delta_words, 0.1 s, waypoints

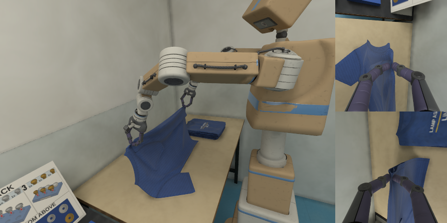R 97 385 1287, -39 89 22, 79 45 -43, 1, tips 0 -8 146, 0 10 146. L -203 384 736, -40 89 22, -78 -45 43, 1, tips 0 9 146, 0 -9 147. Base. Camera 692, -3 31 95, 100 9 0

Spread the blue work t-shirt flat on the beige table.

R left 12 down 14 away 8 tipleft 1 close 1t500524486i500466479 L left 13 down 14 away 7 tipleft 1 close 1t500476486i500533479 B500500500
